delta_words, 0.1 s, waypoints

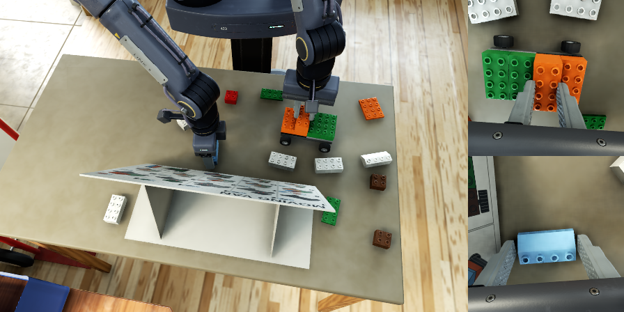R -99 754 414, 0 100 0, 3 0 100, 72. L 132 682 469, 0 100 0, -97 0 24, 25. Base. Camera 773, -5 88 47, 100 5 0

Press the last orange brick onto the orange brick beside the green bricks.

R close 20 L near 1 cw 1 open 5 B500500500
